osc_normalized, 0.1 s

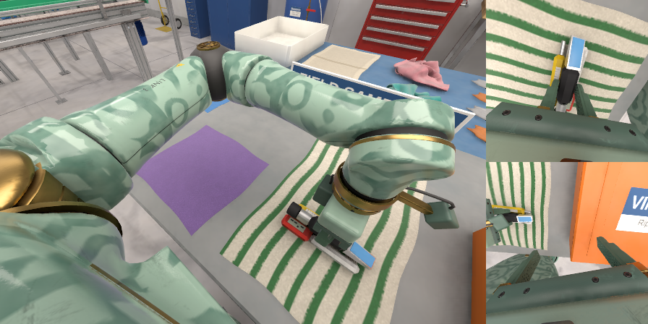R 381 -191 213, 0 0 -100, 34 -94 0, 110. L 390 22 43, 0 -1 -100, -100 -1 0, 32. Base. Head 40 49. Camera 190 50 380, 50 43 -75, 65 -76 0

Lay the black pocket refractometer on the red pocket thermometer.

[0.000, 0.000, 0.000, 0.000, 0.000, 0.000, -1.00, 0.000, 0.000, 0.000, 0.000, 0.000, 0.000, 0.23, 0.000, 0.000, 0.000, 0.000, 0.000]
